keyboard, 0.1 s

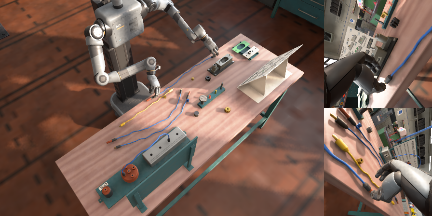R -105 1370 1027, -31 88 -36, 56 -14 -82, 41, tips 17 19 123, 26 76 124, 6 76 125, -13 40 66. L 372 1371 1424, 45 88 12, -49 14 86, 41, tips 17 -18 124, 26 -75 124, 6 -76 124, -13 -41 66. Base. Camera 2282, -2 83 55, 100 3 0

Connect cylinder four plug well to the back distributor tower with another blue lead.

R> f8 w1 z2 L> d1 f8 s1 z2
